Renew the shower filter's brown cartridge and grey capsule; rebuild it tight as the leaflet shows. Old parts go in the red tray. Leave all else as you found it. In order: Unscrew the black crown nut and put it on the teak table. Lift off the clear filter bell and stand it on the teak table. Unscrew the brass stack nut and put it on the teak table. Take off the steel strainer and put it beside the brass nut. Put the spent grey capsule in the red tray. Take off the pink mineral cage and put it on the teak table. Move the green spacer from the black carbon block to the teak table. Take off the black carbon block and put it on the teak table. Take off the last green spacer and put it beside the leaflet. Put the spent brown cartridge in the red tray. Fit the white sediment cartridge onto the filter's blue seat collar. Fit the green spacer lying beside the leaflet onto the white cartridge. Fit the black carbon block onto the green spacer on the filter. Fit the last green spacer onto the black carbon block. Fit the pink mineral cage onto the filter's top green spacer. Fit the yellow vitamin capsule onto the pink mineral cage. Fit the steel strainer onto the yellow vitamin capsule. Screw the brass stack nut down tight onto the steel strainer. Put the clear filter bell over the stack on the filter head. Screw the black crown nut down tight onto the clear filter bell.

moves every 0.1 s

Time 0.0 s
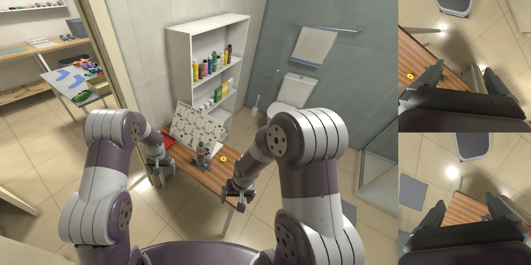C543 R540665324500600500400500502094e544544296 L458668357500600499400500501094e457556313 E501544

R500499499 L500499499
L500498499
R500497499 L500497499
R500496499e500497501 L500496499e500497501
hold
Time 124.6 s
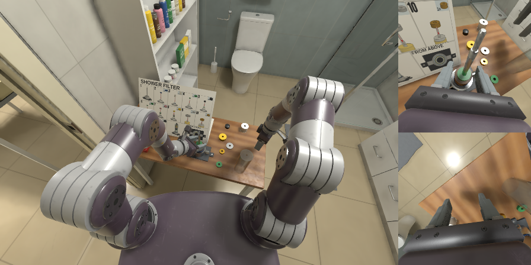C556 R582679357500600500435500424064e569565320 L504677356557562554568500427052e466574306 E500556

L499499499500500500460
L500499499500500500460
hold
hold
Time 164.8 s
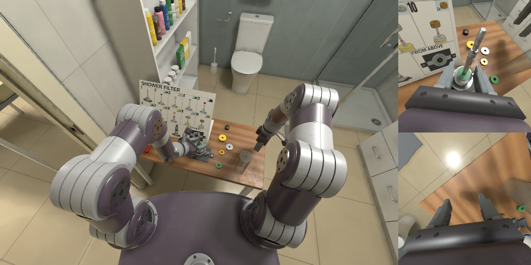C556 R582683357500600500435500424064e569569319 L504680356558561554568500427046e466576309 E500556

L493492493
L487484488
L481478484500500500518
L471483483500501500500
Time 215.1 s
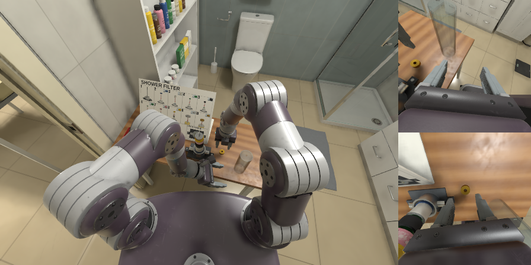C556 R533684355500600499599500483050e539567319 L529677311578562505507500400078e478573300 E500556

R503520501
R501510500
hold
hold
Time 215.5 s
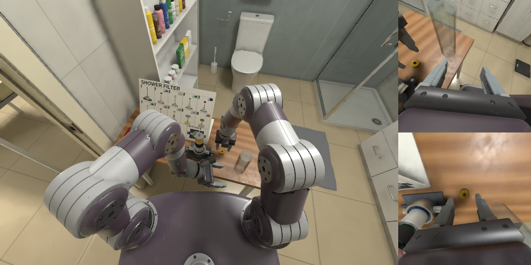C556 R534688355500600500599500483050e539571322 L529677311578562505507500400078e479573300 E500556

R499504499
R499511499
R500518499
R500522499
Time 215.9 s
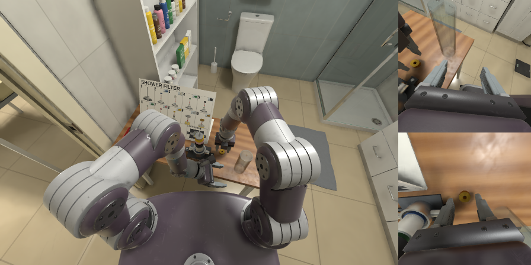C556 R534694355500600500599500483050e539575324 L529677311578562505507500400078e479573300 E500556

R500520499
R500514499
R500506499
hold
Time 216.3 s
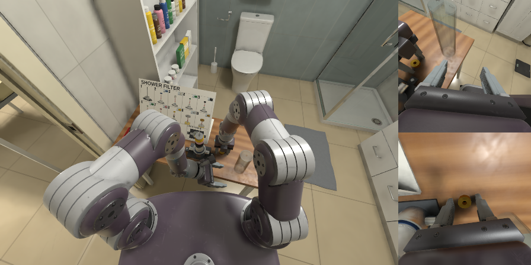C556 R534700355500600500599500483050e539580326 L529677311578562505507500400078e479573300 E500556

hold
R499499499500500501460
R500499499500500501460
R500499499500500500462
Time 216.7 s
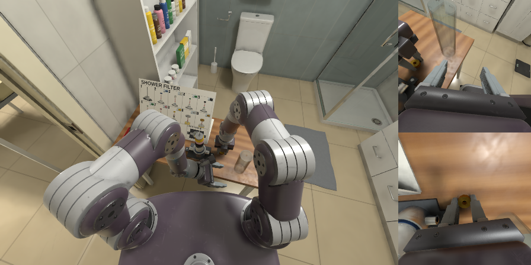C556 R534700355499600500599501483029e539580326 L529677311579562505507500400078e479573300 E500556

hold
R499498500
R500493500
R500484500
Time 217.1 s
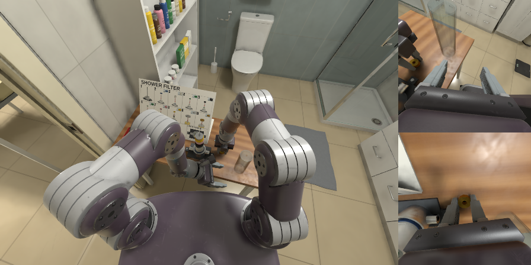C556 R533699355500600500599500483029e539579326 L529677311579562505507500400078e479573300 E500556

R498471499
R496459499500499500500
R492451500500497500500
R487448500500495500500
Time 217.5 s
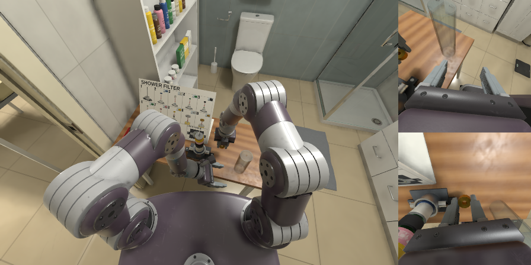C556 R531680355499600501599501486029e539567319 L529677311579562505506500400078e479573300 E500556

R482448500499493499500
R478450499499491499500
R474451499499489500500
R472453499499487500500
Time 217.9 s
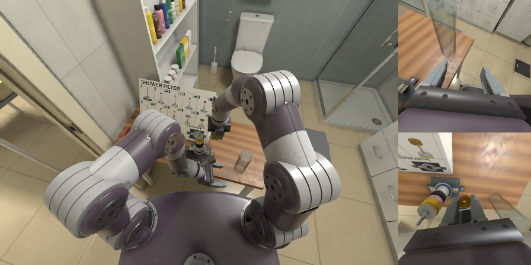C556 R521659355500600501600500500029e536554309 L530677311579562505507500400078e479573300 E500556

R469454500499485500500
R467458500499485500500
R464468499499490501500
R464481498500495501500
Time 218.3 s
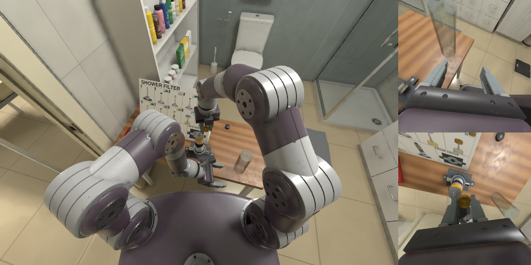C556 R507643355500600500598500518029e532548303 L530677312579562505507500400078e479573300 E500556

R474496499
R486506499
R495510499
R499508499500500500500
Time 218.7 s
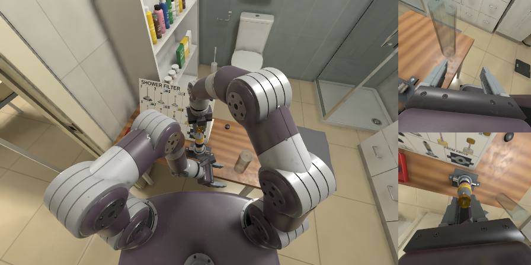C556 R502646354500600500598500518029e528549304 L530677311579562505507500400078e479573300 E500556

R500504498
hold
hold
hold
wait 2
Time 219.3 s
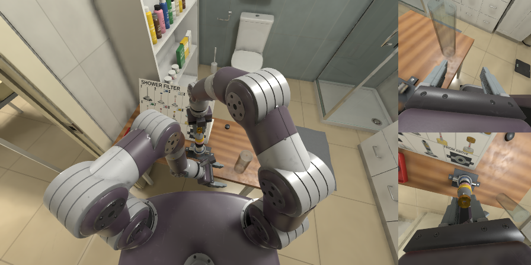C556 R502646354500600500598500518029e528550305 L530677312579562505507500400078e479573300 E500556

hold
R501499499
hold
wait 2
R500500499
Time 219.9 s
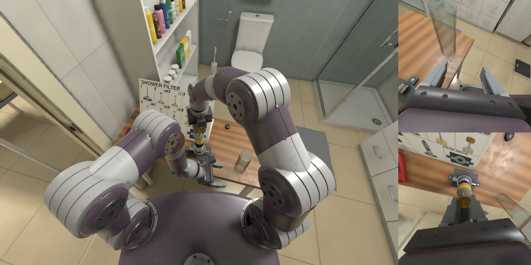C556 R502646354500600500598500518029e528550305 L530677312579562505507500400078e479573300 E500556

R499502498
R499504497
R499505498
R500505499
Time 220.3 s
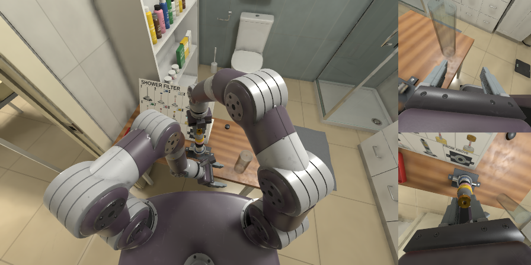C556 R502649354500600500598500518029e528551305 L530677312579562505507500400078e479573300 E500556

R500504499
R500504499
R500504498
R500504498
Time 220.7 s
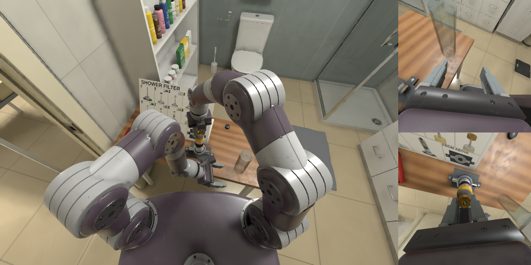C556 R502651354500600500598500518029e527552306 L530677312579562505507500400078e479573300 E500556

R500504499
R500504499
R500504499
R501504499
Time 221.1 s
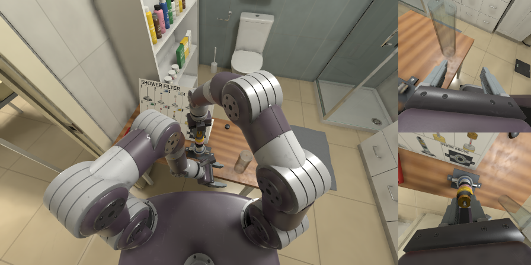C556 R502653354500600500598500518029e527553307 L530677312579562505507500400078e479573300 E500556

R501504499
R500505498
R499505499
R499505499
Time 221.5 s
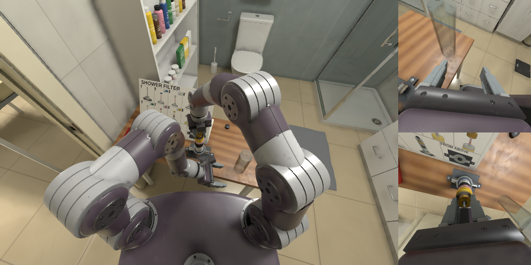C556 R502654354500600500598500518029e526553308 L529677312578562505507500400078e478573301 E500556

R500499499
hold
hold
hold
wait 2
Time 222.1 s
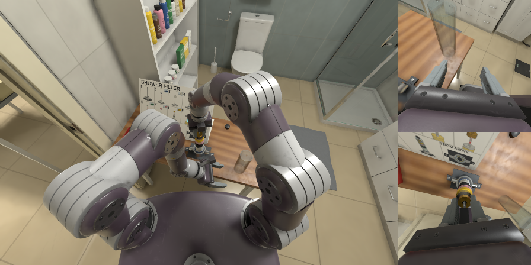C556 R502654354500600500598500518029e527553307 L529677312579562505507500400078e479573300 E500556

R499499499500523500500
R499499499500547500500
R499499499500556501500
R500500499500557501500
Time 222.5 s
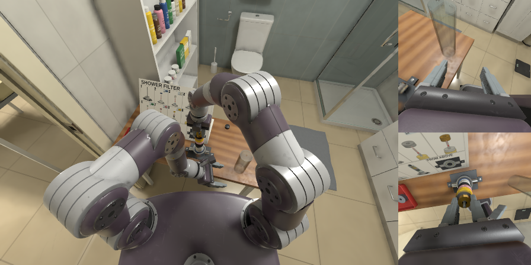C556 R502654354500600500593500464029e526553307 L529677312579562505507500400078e479573300 E500556

R500500499500557500500
R500500499500557500500
R500500498501557501500
R500500498501557501500
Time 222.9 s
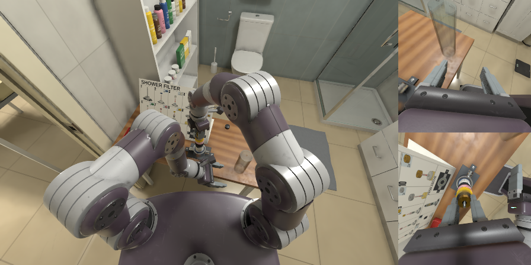C556 R502654354500600500535500406029e527553307 L530677311579562505507500400078e479573300 E500556

R500500498500557500500
R500500498500557500500
R500500498500557501500
R500500497500558501500
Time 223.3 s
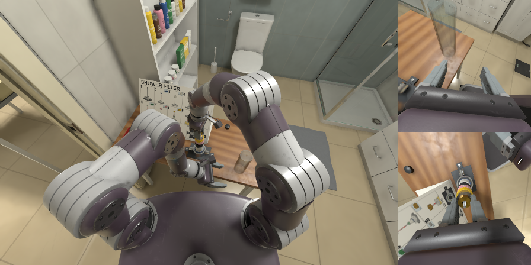C556 R502654354500600500462500408029e526553307 L529677311579562505507500400078e479573300 E500556

R500500497500559500500
R500500497500559500500
R500500497500560500500
R500499497500560501500
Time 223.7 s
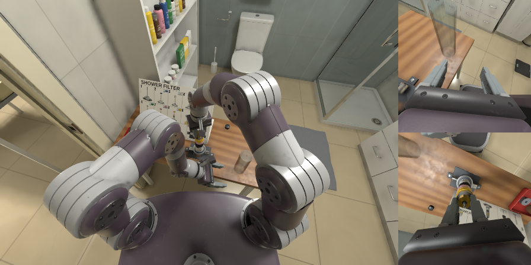C556 R502654354500600501404500470029e526553307 L529677311579562505507500400078e479573300 E500556

R500499497500560501500
R500499497500560501500
R499499497500560501500
R499499498500560501500
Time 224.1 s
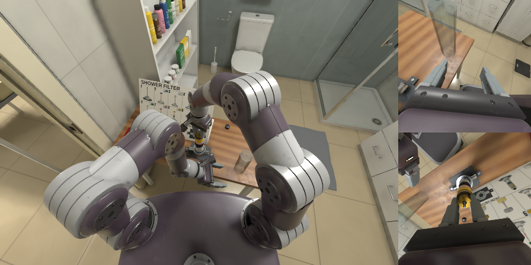C556 R502654354501600500424500565029e526553307 L529677311579562505507500400078e479573300 E500556

R499498498500560501500
R499498498500560501500
R499498498501560501500
R499498499501559501500
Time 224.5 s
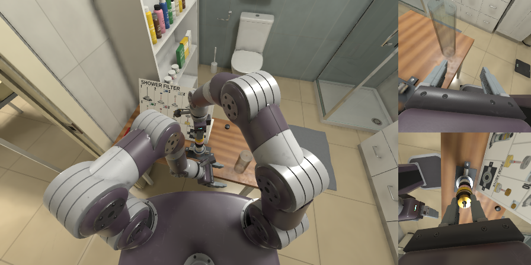C556 R502654354500600500492500600029e526553307 L529677311579562505507500400078e479573300 E500556

R499498499501559501500
R499498499501556501500
R499497499501536500500
R499497500501513500500
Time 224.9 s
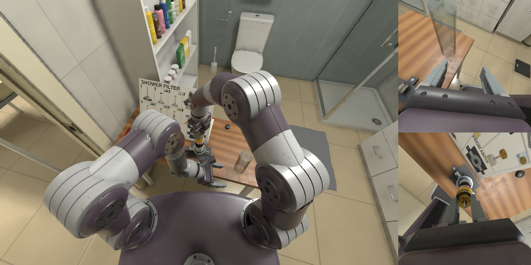C556 R502655354500600500568500574029e526553308 L529677311579562505507500400078e479573300 E500556

hold
hold
R500499499500500500500
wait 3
R500499499500500500512
hold
hold
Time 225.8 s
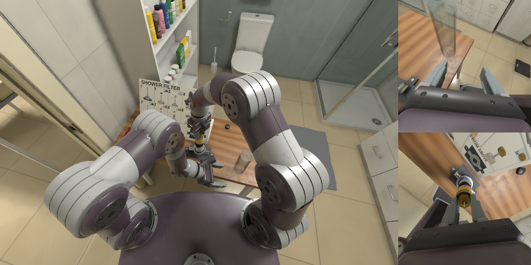C556 R502655354500600499571501570029e527553308 L530677312579562505507500400078e479573300 E500556

hold
hold
hold
R500499499501490500500
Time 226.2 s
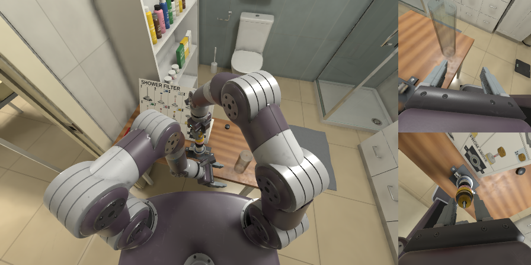C556 R502655354500600499571501570041e527553308 L530677312579562505507500400078e479573300 E500556

R499498499501468500500
R499498499500449500500
R500499500500441500500
R500499500500440500500
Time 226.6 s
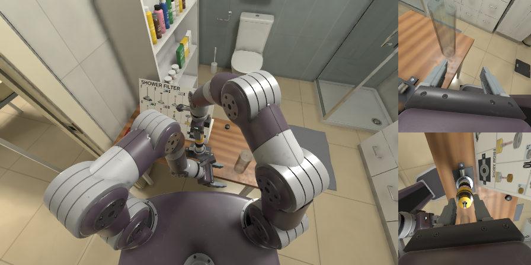C556 R502654354500600500515500599041e527553308 L530677312579562505507500400078e479573300 E500556

R500499499500439499500
R500499498500440499500
R500500498500440500500
R500500499500440500500
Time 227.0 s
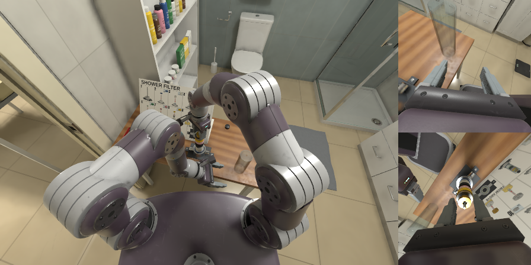C556 R502654354500600500432500573041e526553307 L530677311579562505507500400078e479573300 E500556

R501499500500440500500
R500499500500440500500
R500499499500440499500
R500499499500440499500
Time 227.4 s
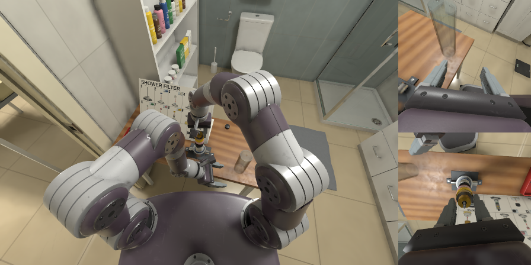C556 R502654354500600500400500492041e526553308 L530677312579562505507500400078e479573300 E500556

R500499498500440499500
R500500499500440500500
R500500499500440500500
R500499499500440499500
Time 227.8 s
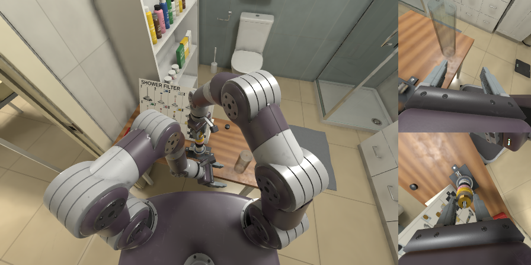C556 R502655354499600500444500417041e527553308 L530677312579562505507500400078e479573300 E500556

R500499499500440499500
R500500499500440500500
R501500499500440500500
R501499498500440499500
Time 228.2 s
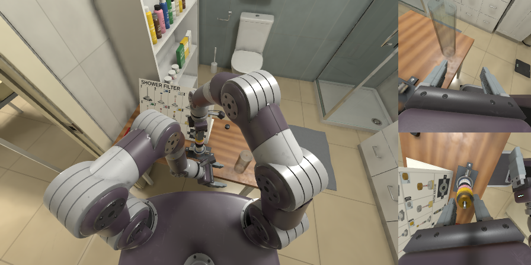C556 R502655354499600500519500402041e526553308 L530677312579562505507500400078e479573300 E500556

R500499499500440499500
R499499499500449500460
R500500499500472500500
hold
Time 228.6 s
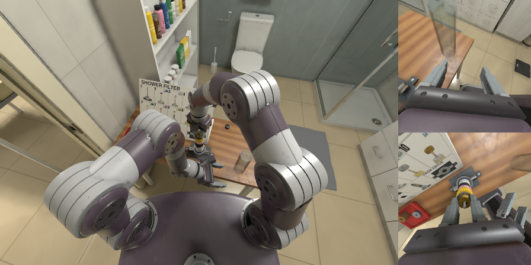C556 R502655354500600500584500445029e526553308 L530677312579562505507500400078e479573300 E500556

hold
R500499499501510500500
R500499499501532500500
R500499499500552501500
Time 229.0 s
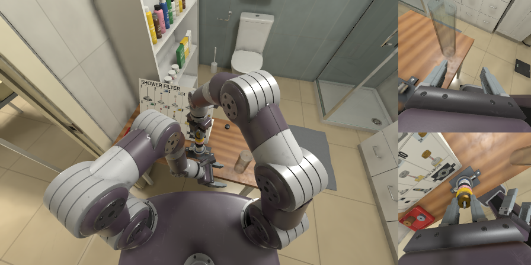C556 R502655354500600500571500429029e526553308 L530677312579562505507500400078e479573300 E500556

R500499499500559501500
R500499499501560500500
R500499499501560500500
R500499499501560501500
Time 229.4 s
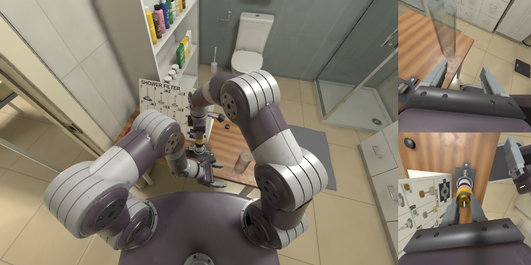C556 R502655354500600500490500401028e526553308 L530677311579562505507500400078e479573300 E500556

R500499499500560501500
R500499499500560500500
R500499499500560500500
R500499499500560500500
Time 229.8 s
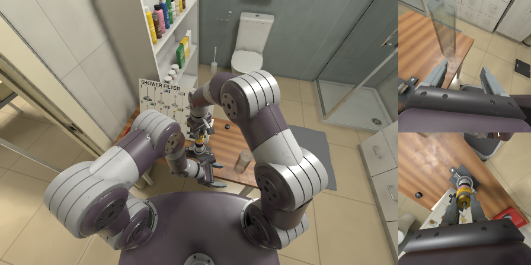C556 R502655354500600500416500446028e526553308 L530677311579562505507500400078e479573300 E500556

R500499499500560500500
R500499499501560501500
R500499499501560501500
R500499499500560500500
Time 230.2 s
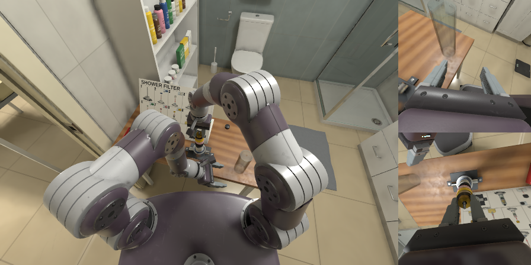C556 R502655354500600500405500532028e526553308 L530677311579562505507500400078e479573300 E500556

R500499499500560501500
R500499499501560501500
R500499499500560501500
R500499499501560501500
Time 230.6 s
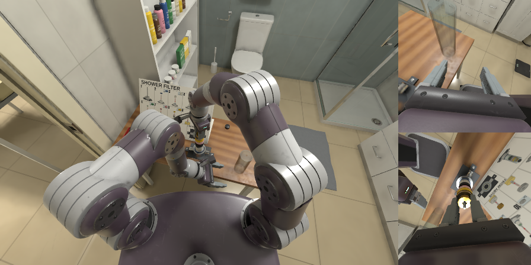C556 R502655354500600500465500594028e526553308 L530677311579562505507500400078e479573300 E500556

R500499499501560500500
R500499499500560500500
R500499499501560500500
R500499499501551500500
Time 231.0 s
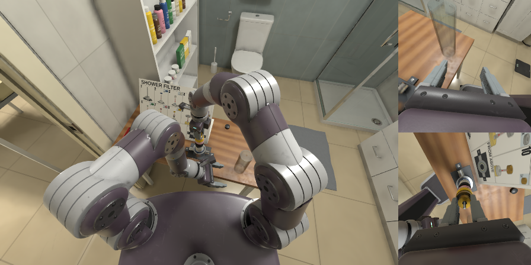C556 R502655354500600500552500585028e526553308 L530677311579562505507500400078e479573300 E500556

R500499499500528500500
hold
hold
R500499499500500500513
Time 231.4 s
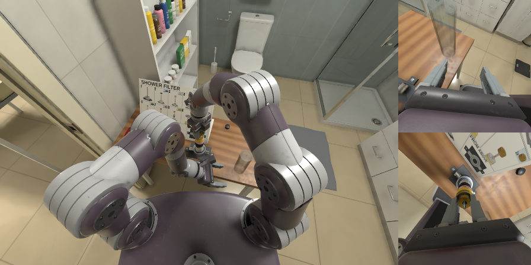C556 R502655354500600500571500570028e526553308 L530677311579562505507500400078e479573300 E500556

hold
hold
hold
R500500499501498500500
R500499499501480500500
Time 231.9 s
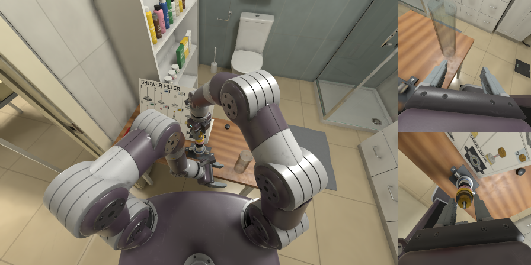C556 R502655354500600500571500571041e526553308 L530677312579562505507500400078e479573300 E500556

R500499499500456500500
R500499499499443500500
R500500499500440499500
R500499499500440500500
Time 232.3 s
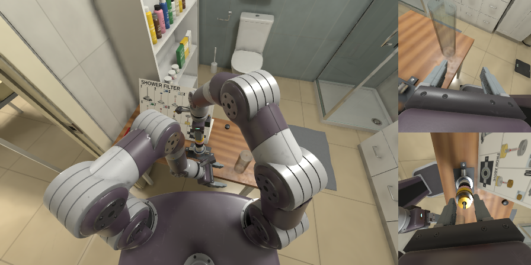C556 R502655354500600500503500600041e526553308 L530677312579562505507500400078e479573300 E500556

R500499499500440500500
R500499499500440500500
R500499499500440500500
R500499499500440499500
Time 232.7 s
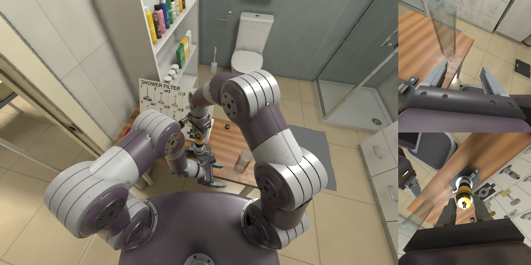C556 R502655354499600500424499565041e526553308 L530677312579562505507500400078e479573300 E500556

R500499499500440499500
R500499499500440500500
R500499499500440500500
R500499498500440499500
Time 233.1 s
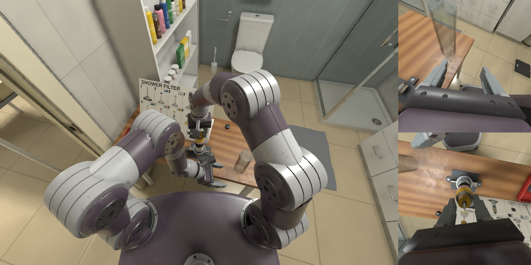C556 R502655354499600500402499481041e526553308 L530677312579562505507500400078e479573300 E500556

R500499498500440499500
R500499499500440500500
R501499499500440500500
R501499499500440499500
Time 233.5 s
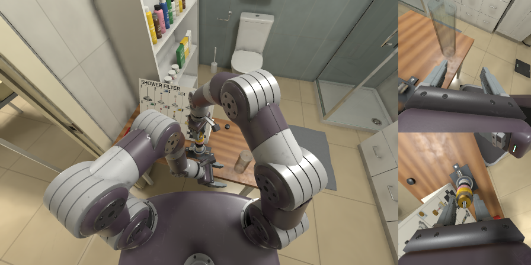C556 R502655354499600500454500411041e526553308 L530677312579562505507500400078e479573300 E500556

R500499499500440499500
R499500499500440500500
R500499499500440500500
R501499499500441500500
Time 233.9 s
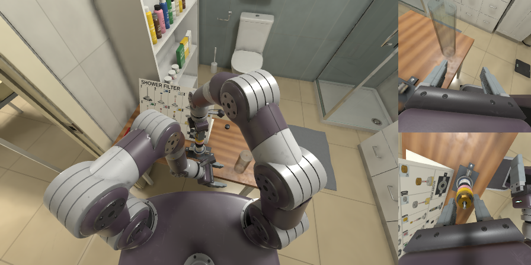C556 R502655354500600500541500409041e526553308 L530677312579562505507500400078e479573300 E500556

R500499499500442500460
R500499499501460500500
R500499499501484500500
hold
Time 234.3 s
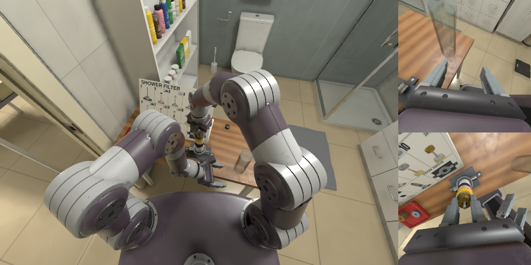C556 R502655354500600500584500445028e526553308 L530677312579562505507500400078e479573300 E500556

R500499499500502500500
R500499499500520500500
R500499499500544500500
R500499499500557500500
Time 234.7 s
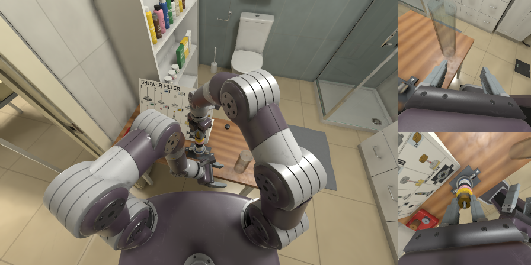C556 R502655354500600500563500422028e526553308 L530677312579562505507500400078e479573300 E500556

R500499499500559500500
R500499499501560500500
R500499499501560500500
R500499499500560501500
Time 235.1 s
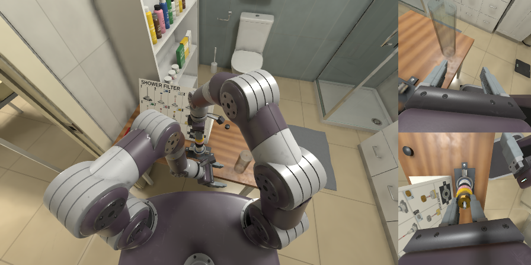C556 R502655354500600500479500402028e526553308 L530677312579562505507500400078e479573300 E500556

R500499499500560501500
R500499499501560500500
R500499499501560500500
R500499499501560501500
